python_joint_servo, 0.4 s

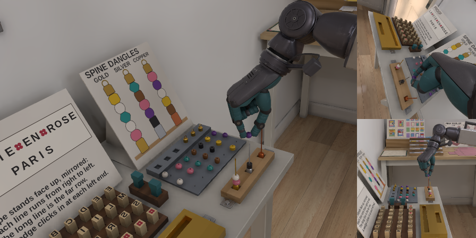R joints -15 99 95 27 -77 -48, 623 247 911, -7 -1 -100, 46 89 -5, 0, tips 15 39 121, 16 62 122, 7 33 72, -8 28 66, -17 31 58. Torso joints 528. Base. Camera 186 635 1300, 76 -39 -51, -51 -85 -11
arm.servo_j([-0.255, 1.723, 0.095, 0.479, -1.352, -0.833])
arm.gripper.move(0.000)
arm.move_thumb(0.015, 0.039, 0.121)
arm.move_index(0.016, 0.062, 0.122)
arm.move_middle(0.007, 0.033, 0.072)
arm.move_ring(-0.008, 0.028, 0.066)
arm.move_little(-0.017, 0.031, 0.058)
torso.move(0.528)
base.move(0.000, 0.000, 0.000)

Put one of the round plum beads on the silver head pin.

arm.servo_j([-0.257, 1.719, 0.085, 0.501, -1.341, -0.833])
arm.move_thumb(0.016, 0.046, 0.119)
arm.move_index(0.017, 0.054, 0.120)
arm.move_ring(-0.008, 0.028, 0.064)
arm.move_little(-0.016, 0.031, 0.059)
